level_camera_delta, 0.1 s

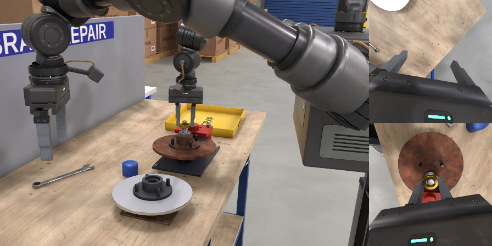R 13 394 1217, 0 100 0, -100 0 6, 36. L -248 273 700, 0 100 0, 7 0 -100, 110. Base. Camera 544, 1 31 95, 100 -3 0

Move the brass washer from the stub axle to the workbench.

R505485469500512500465 L500500500 B500500500
